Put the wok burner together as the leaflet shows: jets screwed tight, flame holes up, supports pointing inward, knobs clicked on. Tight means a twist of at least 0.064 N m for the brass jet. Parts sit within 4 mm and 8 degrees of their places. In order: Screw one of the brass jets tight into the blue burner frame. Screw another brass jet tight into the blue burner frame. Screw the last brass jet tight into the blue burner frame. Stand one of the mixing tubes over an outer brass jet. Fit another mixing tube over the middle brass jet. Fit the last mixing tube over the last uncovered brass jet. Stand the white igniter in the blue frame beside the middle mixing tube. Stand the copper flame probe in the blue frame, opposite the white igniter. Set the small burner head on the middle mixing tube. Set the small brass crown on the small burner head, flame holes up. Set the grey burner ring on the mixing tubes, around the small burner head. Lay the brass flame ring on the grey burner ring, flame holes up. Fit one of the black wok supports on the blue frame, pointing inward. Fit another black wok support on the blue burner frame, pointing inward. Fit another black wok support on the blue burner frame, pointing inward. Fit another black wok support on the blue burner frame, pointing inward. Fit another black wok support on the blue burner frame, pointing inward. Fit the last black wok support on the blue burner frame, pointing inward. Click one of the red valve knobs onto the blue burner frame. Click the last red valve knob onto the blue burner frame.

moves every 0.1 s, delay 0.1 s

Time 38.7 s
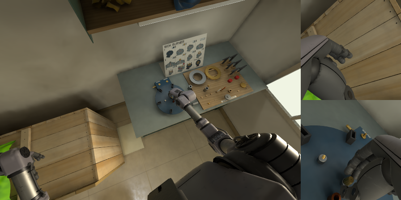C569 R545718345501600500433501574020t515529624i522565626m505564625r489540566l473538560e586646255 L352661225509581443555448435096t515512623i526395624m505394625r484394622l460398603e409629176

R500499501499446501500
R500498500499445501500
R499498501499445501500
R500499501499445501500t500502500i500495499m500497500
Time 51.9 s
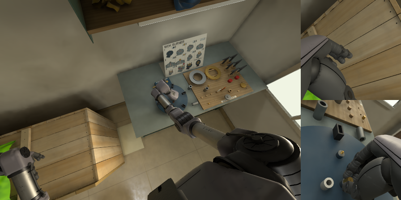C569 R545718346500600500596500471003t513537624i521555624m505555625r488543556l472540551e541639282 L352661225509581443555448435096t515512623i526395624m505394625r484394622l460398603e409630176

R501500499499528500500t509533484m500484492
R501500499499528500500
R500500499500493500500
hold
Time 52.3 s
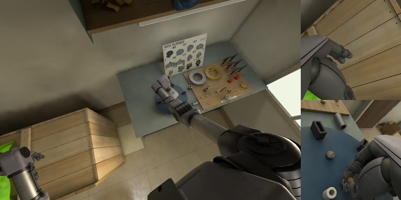C569 R545718346500600500580500440003t512536624i521554624m505555625r488543556l472540551e539633291 L352661225509582443555448435096t515512623i526395624m505394625r484394622l460398603e409630176

hold
hold
hold
Rt505523490i499490496m500490495
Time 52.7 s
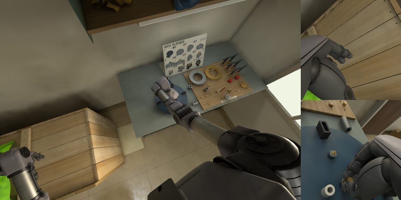C569 R545718346500600500588500453003t515536624i521555624m505554625r488543556l472540551e540637286 L352661225509581443555448435096t515512623i526395624m505394625r484394622l460398603e409630176

Rt501506498i500498499m500498499
Rt500499500i500501500m500501500
hold
Ri500501500m500501500
Rt501500500m500501500
Rt501497500i500503500m500504500
Rt501494500i501509500m500510500r500498504l500499503
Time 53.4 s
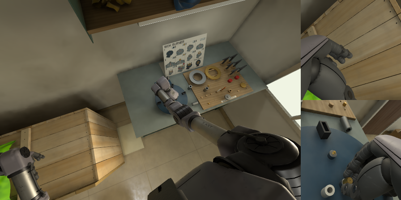C569 R545718346500600500588500453008t514533624i521558625m505556625r488543556l472540551e540637286 L352661225509581443555448435096t515512623i526395624m505394625r484394622l460398603e409630176

Rt500494500i501510500m500511500r500497506l500499504
Rt500497500i501506500m500506500r500498507l500499505
Ri500501500r500499506l500499505
Rr500500504l500499504
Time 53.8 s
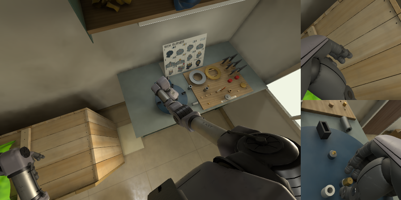C569 R545718346500600500588500453024t515528624i522567625m505566625r489540561l473539555e540637286 L352661225509581443555448435096t515512623i526395624m505394625r484394622l460398603e409630176

Rl500499503
Rr500500501
Rr500500501
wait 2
R500490500500499500500
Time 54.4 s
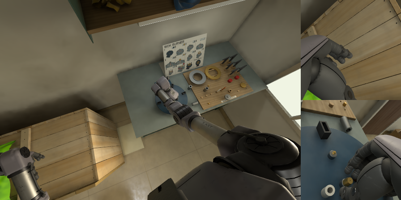C569 R545718346500600500588500453023t515528624i522566625m505566625r489540566l473538559e540637286 L352661225509581443555448435096t515512623i526395624m505394625r484394622l460398603e409629176

R501481500500497500500t500498500i500502500m500503500
R507482501500487500500
R513487502500476500500t500498500
R518494502500467500500
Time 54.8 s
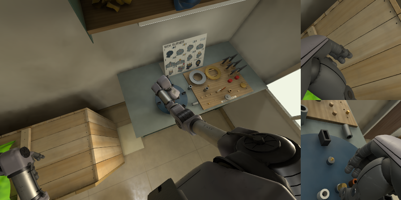C569 R547712346500600500594500465027t515526624i522568625m505568625r489540566l473538559e543640281 L352661225509581443555448435096t515512623i526395624m505394625r484394622l460398603e409630176

R520498503501463499500
R521500503501460499500
R521500503500460500500
R522501504500460500500
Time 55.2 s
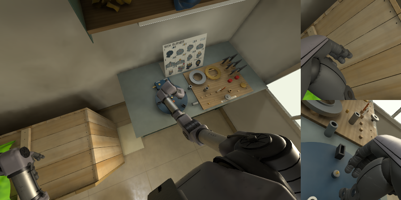C569 R555711347500600500598500518028t515526624i522568625m505569625r489540566l473538559e553647268 L352661225509581443555448435096t515512623i526395624m505394625r484394622l460398603e409629176

R521501504501460500500
R521500503501460500500
R522500503501460500500
R521500504501461500500
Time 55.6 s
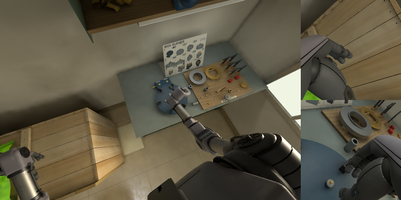C569 R563711349500600500573500569028t515526624i522568625m505569625r489540566l473538559e570649256 L352661225509581443555448435096t515512623i526395624m505394625r484394622l460398603e409629176

R521500504501460500500
R521500503501460501500
R522500503500460501500
R522500503500460501500
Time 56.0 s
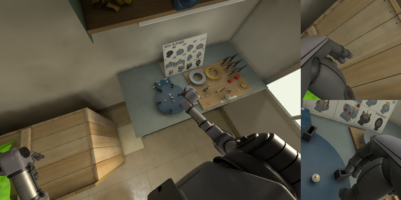C569 R573711350501600500516500599028t515526624i522568625m505569625r489540566l473538559e596642251 L352661225510581443555448435096t515512623i526395624m505394625r484394622l460398603e409629176

R521500504500461501500
R520500504501463501500
R518499504501467500500
R514499503500474500500
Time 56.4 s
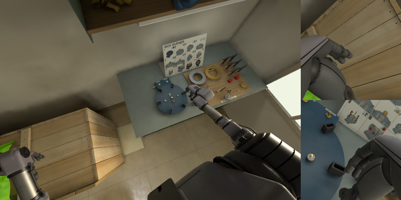C569 R580711351500600501469499595028t515526624i522568625m505569625r489540566l473538559e609635255 L352661225509581443555448435096t515512623i526395624m505394625r484394622l460398603e409629176

R511500502500481501500
R507500501500489501500
hold
hold
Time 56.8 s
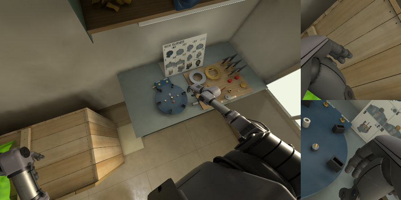C569 R584711352500600501447499585028t515526624i522568625m505569625r489540566l473538559e616628260 L352661225509581443555448435096t515512623i526395624m505394625r484394622l460398603e409629176

hold
B500499499
B497495489
B492487472
R502500500 B487478454
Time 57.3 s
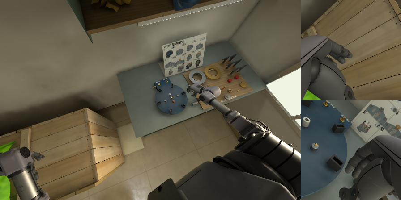C569 R587711351500600501449499586028t515526624i522568625m505569625r489540566l473538559e620628257 L353660228508581443554448434096t515512623i526395624m505394625r484394622l460398603e411629180

B484473445
B484473445
B487479456
B492488474
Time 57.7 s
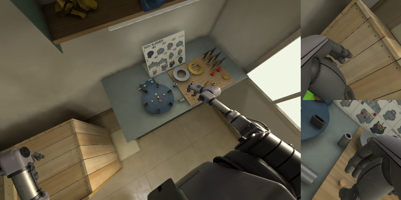C569 R596714343500600501449499586028t515526624i522568625m505569625r489540566l473538559e626631251 L362664221508581443554448434096t515512623i526395624m505394625r484394622l460398603e417633171

hold
hold
hold
hold
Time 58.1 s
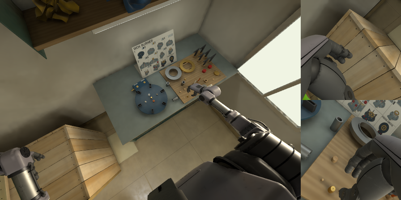C568 R589713349500600501447499585028t515526624i522568625m505569625r489540566l473538559e621629258 L358662222509581443555448435096t515512623i526395624m505394625r484394622l460398603e415631173

hold
hold
R500512500
R501524500
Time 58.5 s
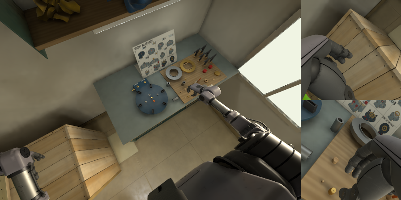C568 R590713349500600501447499585028t515526624i522568625m505569625r489540566l473538559e622629258 L358662222509581443555448435096t515512623i526395624m505394625r484394622l460398603e415631174

R500531500
R500529501
R499523500
R500516500
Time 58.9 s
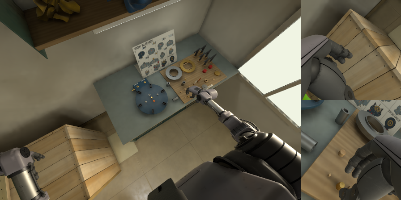C568 R590724349499600501447499585028t515526624i522568625m505569625r489540566l473538559e614635260 L358662222509581443555448435096t515512623i526395624m505394625r484394622l460398603e415631174

hold
R500502501
R500500500
hold
